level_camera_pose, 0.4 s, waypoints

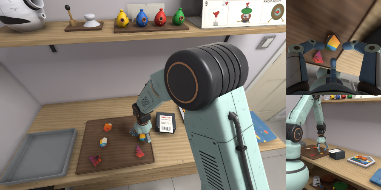R -1 668 333, 0 100 0, 100 0 2, 51, tips 0 -34 135, 29 17 134, -29 17 135. Base. Head -8 45. Camera 717, 0 71 71, 100 0 0
R500667333500600500600500502051t500500500i500500500m500500500 B500500500 E500500

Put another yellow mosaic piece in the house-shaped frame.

R499675333500600500600500502052
